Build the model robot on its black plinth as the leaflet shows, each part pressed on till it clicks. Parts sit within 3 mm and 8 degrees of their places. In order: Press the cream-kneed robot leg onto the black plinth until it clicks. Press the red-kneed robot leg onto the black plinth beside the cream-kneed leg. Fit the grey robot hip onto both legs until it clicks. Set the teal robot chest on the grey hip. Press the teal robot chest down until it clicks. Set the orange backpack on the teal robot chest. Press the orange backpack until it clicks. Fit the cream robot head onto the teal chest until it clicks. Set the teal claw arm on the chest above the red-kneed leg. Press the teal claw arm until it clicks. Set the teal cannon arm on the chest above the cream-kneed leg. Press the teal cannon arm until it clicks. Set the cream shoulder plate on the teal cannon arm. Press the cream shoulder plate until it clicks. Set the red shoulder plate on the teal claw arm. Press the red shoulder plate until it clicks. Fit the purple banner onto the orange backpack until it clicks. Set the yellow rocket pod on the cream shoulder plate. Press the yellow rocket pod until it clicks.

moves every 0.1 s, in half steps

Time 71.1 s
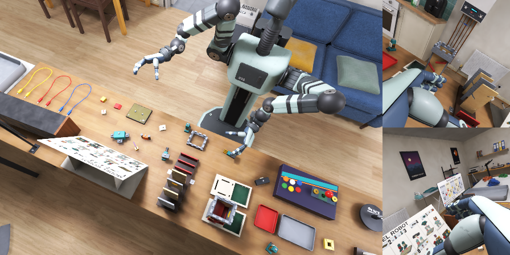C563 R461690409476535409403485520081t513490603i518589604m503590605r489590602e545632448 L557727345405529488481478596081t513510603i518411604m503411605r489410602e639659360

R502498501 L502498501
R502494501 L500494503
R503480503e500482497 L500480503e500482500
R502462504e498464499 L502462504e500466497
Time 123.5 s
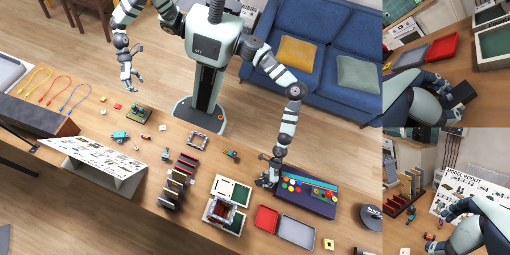C563 R449708408553582478462500408046t513510604i520568605m505568605r492534555e469623466 L612784314469595493477500597028t512481604i520441605m505440605r492466553e631693396

L497486503i499513497m499512496r500500498
L497464503r500500498
L485444511500502500500r500500498
L464434527500508500500
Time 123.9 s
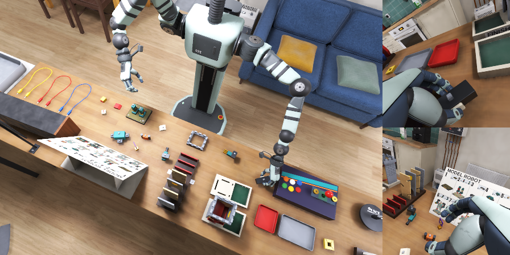C563 R449708408553582478462500408046t513510604i520568605m505568605r492534555e469623466 L609776315469595493479500598028t512480604i520441605m505440605r492466551e634690398

L443436541500512500500r500500498
L430446550500514500500
L423454552500516500500e520492520
L422456554500516500500t503476492i498514496r500499498
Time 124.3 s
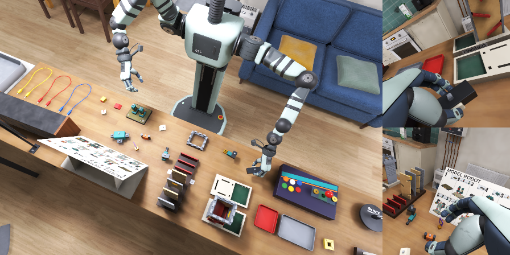C563 R449708408553582478462500408046t513510604i520568605m505568605r492534555e469623466 L594765326469595496489500599028t512480604i520441605m505440605r492466549e640685404

L422456554500516500500
L422456554502516501500
L420458555502516501500
L419462557500516500500r500499499
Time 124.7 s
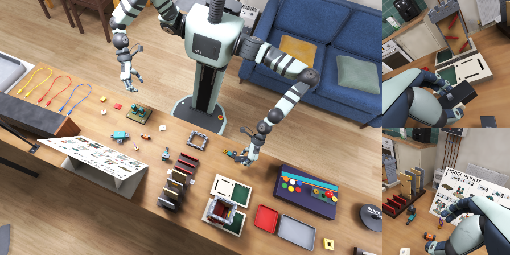C563 R449708408553582478462500408046t513510604i520568605m505568605r492534555e469623466 L579757336468595500500500600028t513480604i520441605m505440605r492465548e641682406

L419468557500516500500
L419474557501516498500
L419478557500518500500
L418482558500518500500
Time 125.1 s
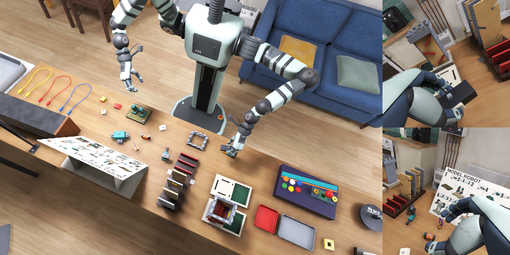C563 R449708408553582478462500408046t513510604i520568605m505568605r492534555e469623466 L562751348469595504512500599027t513480604i520441605m505440605r492464547e637678402

L416486560500516500500e456484465
L416492560502516501500e446484461
L416498560502518501500e439482460
L416498557500518500500
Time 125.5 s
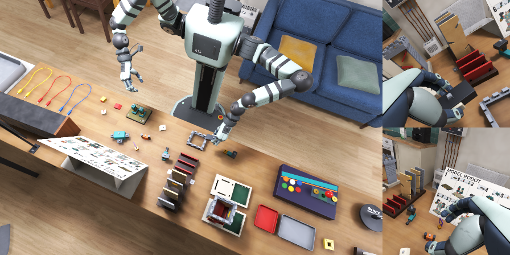C563 R449708408553582478462500408046t513510604i520568605m505568605r492534555e469623466 L541750363470595509527499596027t513480604i520441605m505440605r492464547e626674394

L418498558500518500500
L416498560500518500500
L424498554500514500500
L442498542500510500500
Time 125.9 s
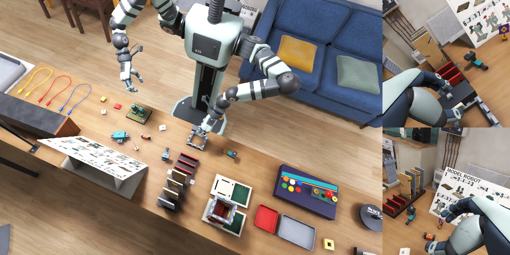C563 R449708408553582478462500408046t513510604i520568605m505568605r492534555e469623466 L524750374471595512538499593027t513480604i520441605m505440605r492464547e608669387

L465498528502508501500
L487498512
L500498503
L503498500499500502500
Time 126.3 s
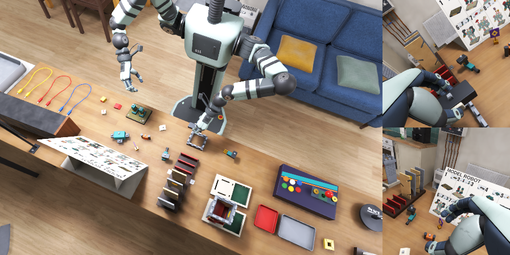C563 R449708408553582478462500408046t513510604i520568605m505568605r492534555e469623466 L521750377471595514540499592027t513480604i520441605m505440605r492464547e603668385

hold
hold
B500498500
B500491500
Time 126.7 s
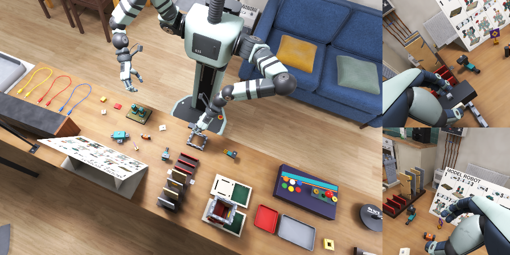C563 R449708408553582478462500408046t513510604i520568605m505568605r492534555e469623466 L521750377471595513540499592027t513480604i520441605m505440605r492464547e604668386

L500498503 B499481499
B499471499
B498462499
B498455499
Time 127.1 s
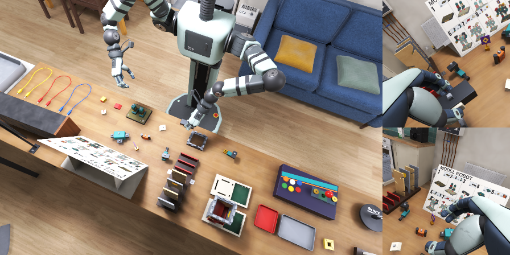C563 R436708415553582478461500408046t513510604i520568605m505568605r492534555e458623471 L508750383471595514540499592027t513480604i520441605m505440605r492464547e592668390

B498448498
B498443498
B497439498
B497437498
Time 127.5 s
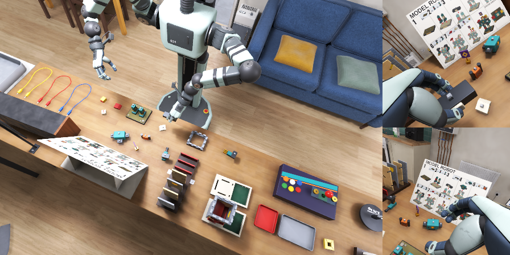C563 R416708425553582478461500408046t513510604i520568605m505568605r492534555e436623482 L487750392471595514541499591027t513480604i520441605m505440605r492464547e570668401

B498437498
B498438498
B497440498
B497444498
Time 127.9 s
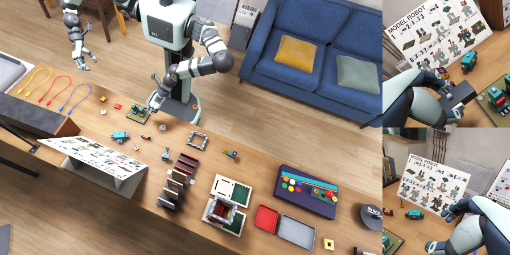C563 R387708439553582477460500408046t513510604i520568605m505568605r492534555e411623495 L458750406471595514541499591027t513480604i520441605m505440605r492464547e545668412

B498449498
B499456498
L506500500500500500500t502477493m500512496 B499464499
B499473499
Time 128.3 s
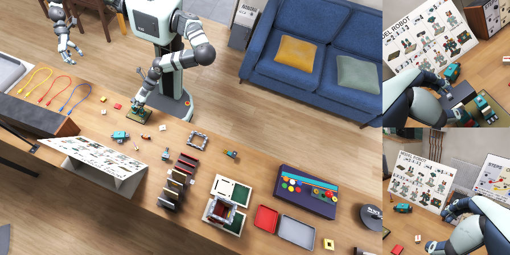C563 R370708447553582477460500408046t513510604i520568605m505568605r492534555e393623504 L441750414472595514542499591028t513481604i520441605m505441605r492464547e527668421

B499482499
hold
L504498501
hold
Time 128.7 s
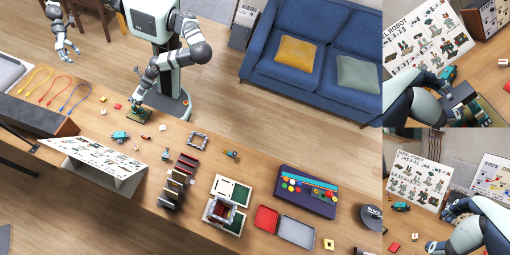C563 R368708449552582477460500408046t513510604i520568605m505568605r492534555e389623506 L439750416471595514542499591028t513481604i520441605m505441605r492464547e522668423

hold
hold
hold
hold
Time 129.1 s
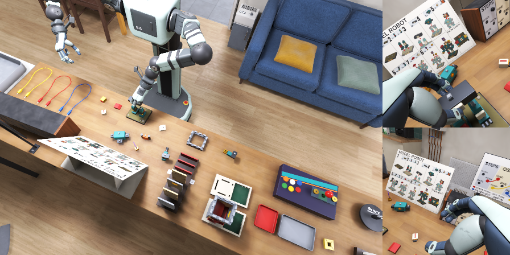C563 R368708449553582477460500408046t513510604i520568605m505568605r492534555e389623506 L439750415471595514542499591028t513481604i520441605m505441605r492464547e522668422

hold
hold
L506510500
L504522498499500502500
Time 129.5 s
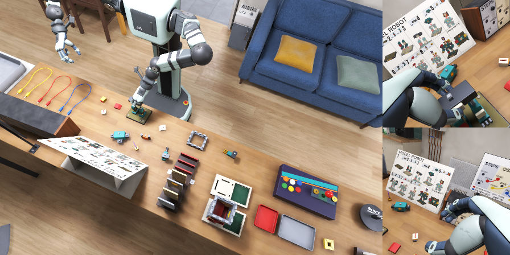C563 R368708449552582477460500408046t513510604i520568605m505568605r492534555e389623506 L439751415471595514542499591028t513481604i520441605m505441605r492464547e522669422

L503526500
L503522503
L502510501
L502502501
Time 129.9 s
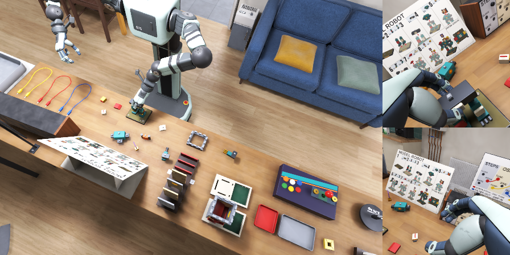C563 R368708449552582477460500408046t513510604i520568605m505568605r492534555e389623506 L440755415471595513542500591028t513481604i520441605m505441605r492464547e522672421

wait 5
L500500500
hold
hold
hold
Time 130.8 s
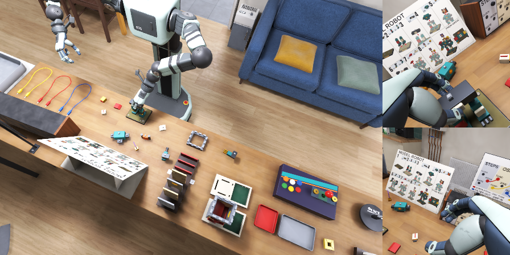C563 R368708449552582477460500408046t513510604i520568605m505568605r492534555e389623506 L440756415471595513542500591028t513481604i520441605m505441605r492464547e522672421

L499508504499500502500
L498518506
L499518504499498502500
L500514503
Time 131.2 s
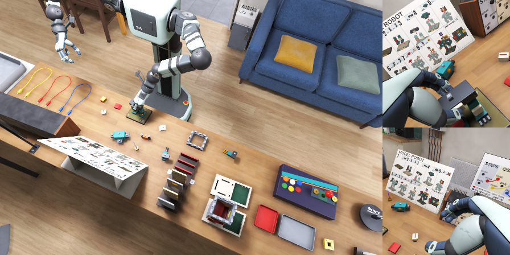C563 R368708449552582477460500408046t513510604i520568605m505568605r492534555e389623506 L439759415470595513541501591028t513481604i520441605m505441605r492464547e522675421

L499506502499500502500
hold
L502498501
hold
hold
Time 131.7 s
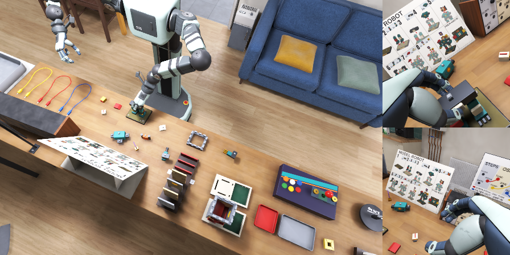C563 R368708449552582477460500408046t513510604i520568605m505568605r492534555e389623506 L439760415469594512541502591028t513481604i520441605m505441605r492464547e522676421

L502500501
hold
L502504501
L500508500
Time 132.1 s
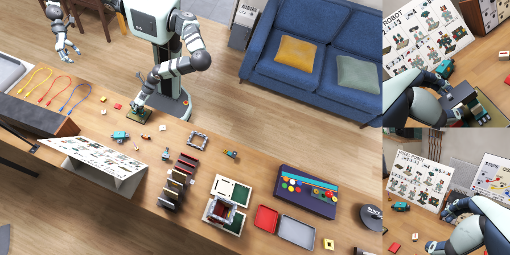C563 R368708449552582477460500408046t513510604i520568605m505568605r492534555e389623506 L439761415469594512541502591028t513481604i520441605m505441605r492464547e522676421

L500510500
L502508501
L502508501
L502508501
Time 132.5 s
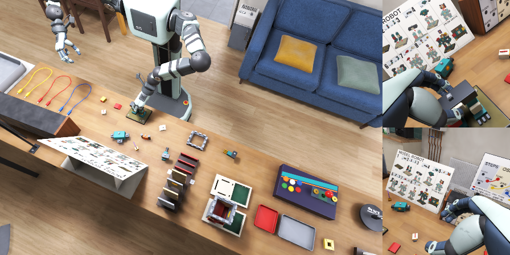C563 R368708449552582477460500408046t513510604i520568605m505568605r492534555e389623506 L439762415469594512541502591028t513481604i520441605m505441605r492464547e522678420

L502506501
hold
hold
L503508503t503469488i498517494m500514494
L505512504t503467487i498518494m500515494
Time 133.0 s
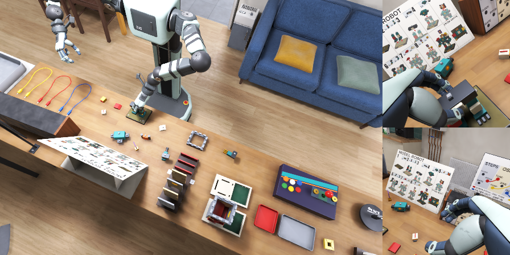C563 R368708449552582477460500408046t513510604i520568605m505568605r492534555e389623506 L439763415469594512541502591027t513481604i520442605m506441604r492464547e522678420

L505516504
L506520505
L506522505
L508526507t503467486i497517495
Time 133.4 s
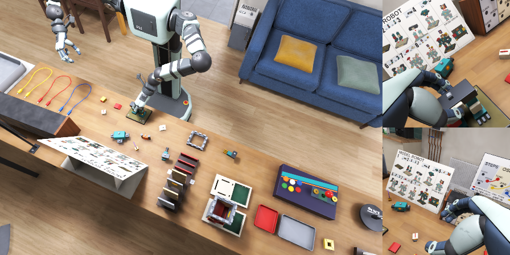C563 R368708449552582477460500408046t513510604i520568605m505568605r492534555e389623506 L439763415468594511541503591027t514481604i521441605m506441604r492464547e522679420

hold
hold
hold
L505514504
L502506501
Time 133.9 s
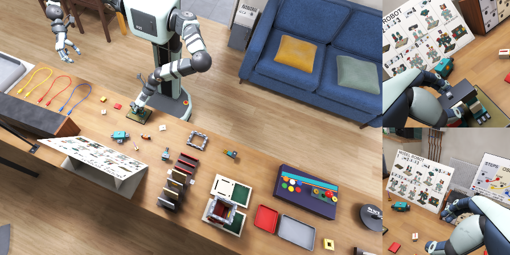C563 R368708449553582477460500408046t513510604i520568605m505568605r492534555e389623506 L439763415468594512542503591027t514480604i520441605m507441604r492464547e522679420

L500498500
L498492499
hold
hold
L502498501500500500500
